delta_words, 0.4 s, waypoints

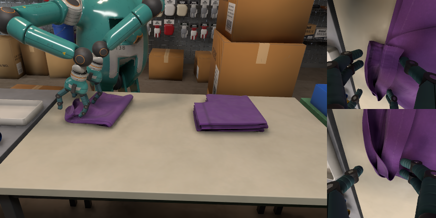R -367 486 926, -32 95 1, 95 32 -1, 70, tips 0 -44 145, 12 43 147, -12 43 147. L -348 487 1053, -38 92 -9, 93 38 -2, 70, tips 0 44 146, 12 -43 146, -12 -43 146. Base. Camera 533, 1 46 89, 100 -3 0

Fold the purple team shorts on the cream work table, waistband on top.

R left 20 up 1 away 3 tipleft 2 close 1t500500500i500500500m500500500 L left 18 up 2 away 3 tipleft 4 close 1t500500500i500500500m500500500
